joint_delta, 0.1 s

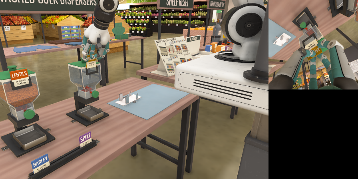R joints -29 15 118 -34 22 55, 582 230 316, 50 3 -86, 86 5 51, 6, tips 0 -2 141, 32 -10 147, 10 12 150, -10 12 150, -32 -10 147. Torso joints 748. Base. Camera -146 694 480, 66 -66 -36, -71 -71 -1

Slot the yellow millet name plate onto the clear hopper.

R504513496518494484494t500502499i500500499m498496498r503496498l500500500 B500500500
